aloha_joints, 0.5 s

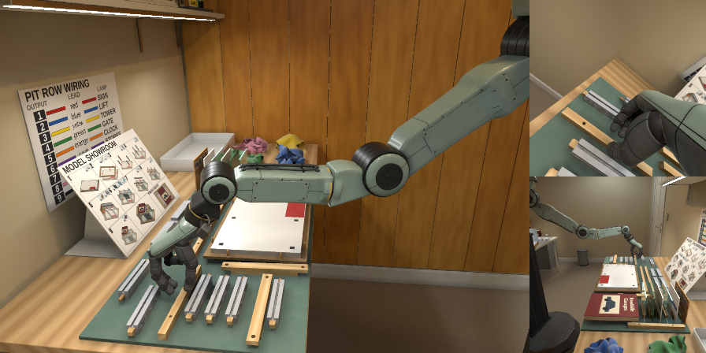R joints -30 49 48 -10 -66 18, 761 376 56, -8 -2 -100, 97 22 -8, 19, tips 20 37 149, 30 75 150, 8 75 150, -13 48 80. Torso joints 681. Base. Camera 313 970 581, 34 -87 -36, -93 -36 -3
[-0.518, 0.849, 0.832, -0.167, -1.144, 0.319, 0.16, 0.020, 0.037, 0.149, 0.030, 0.075, 0.150, 0.008, 0.075, 0.150, -0.013, 0.048, 0.080, 0.681, 0.000, 0.000, 0.000]

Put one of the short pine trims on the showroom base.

[-0.517, 0.847, 0.790, -0.169, -1.100, 0.326, 0.16, 0.020, 0.037, 0.149, 0.030, 0.075, 0.150, 0.008, 0.075, 0.150, -0.013, 0.048, 0.080, 0.681, 0.000, 0.000, 0.000]
